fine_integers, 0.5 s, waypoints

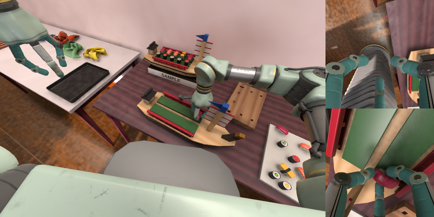R 434 -119 90, -20 -9 -98, 90 -41 -15, 24, tips 0 -18 147, 19 11 147, -17 9 147. L 368 393 358, 0 0 -100, 100 -6 0, 46, tips 0 31 146, 27 -16 147, -26 -16 147. Base. Camera 98 12 586, 58 8 -81, 14 -99 0
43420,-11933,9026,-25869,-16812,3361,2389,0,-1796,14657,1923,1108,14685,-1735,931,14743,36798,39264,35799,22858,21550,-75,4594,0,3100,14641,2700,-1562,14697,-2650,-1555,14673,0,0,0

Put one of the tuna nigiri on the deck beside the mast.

43468,-11962,9429,-25869,-16811,3358,3101,0,-2231,14648,2312,1319,14694,-2062,1181,14760,36799,39266,35793,22860,21553,-76,4615,0,3072,14677,2706,-1576,14694,-2656,-1567,14668,4,-7,-2
